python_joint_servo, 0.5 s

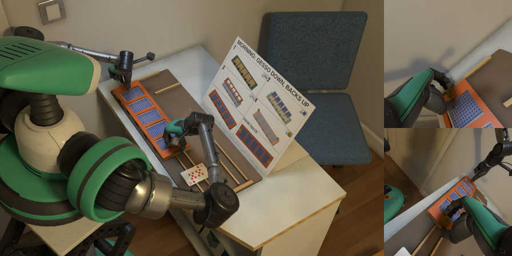R joints 51 34 -67 92 80 -59 -45, 439 -18 824, 1 -1 -100, 2 100 -1, 32, tips 15 23 124, 23 70 125, 6 70 125, -10 40 66, -21 39 59. L joints 78 49 -100 86 44 -80 117, 543 344 828, 2 -1 -100, -39 -92 0, 32, tips 15 -23 124, 24 -70 126, 6 -71 125, -10 -40 65, -21 -38 59. Torso joints 298. Base. Camera -326 -750 2099, 51 44 -74, 66 -75 1
right.servo_j([0.887, 0.587, -1.161, 1.599, 1.389, -1.036, -0.786])
right.gripper.move(0.032)
right.move_thumb(0.015, 0.023, 0.124)
right.move_index(0.023, 0.070, 0.125)
right.move_middle(0.006, 0.070, 0.125)
right.move_ring(-0.010, 0.040, 0.066)
right.move_little(-0.021, 0.039, 0.059)
left.servo_j([1.356, 0.863, -1.742, 1.496, 0.770, -1.394, 2.047])
left.gripper.move(0.032)
left.move_thumb(0.015, -0.023, 0.124)
left.move_index(0.024, -0.070, 0.126)
left.move_middle(0.006, -0.071, 0.125)
left.move_ring(-0.010, -0.040, 0.065)
left.move_little(-0.021, -0.038, 0.059)
torso.move(0.298)
base.move(0.000, 0.000, 0.000)

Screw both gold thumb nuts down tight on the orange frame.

right.servo_j([1.075, 0.272, -1.238, 1.099, 1.646, -1.583, -1.768])
right.gripper.move(0.033)
right.move_little(-0.021, 0.039, 0.060)
left.servo_j([1.293, 0.512, -1.552, 0.887, 1.048, -1.777, 2.533])
left.move_thumb(0.015, -0.024, 0.124)
left.move_little(-0.021, -0.039, 0.060)
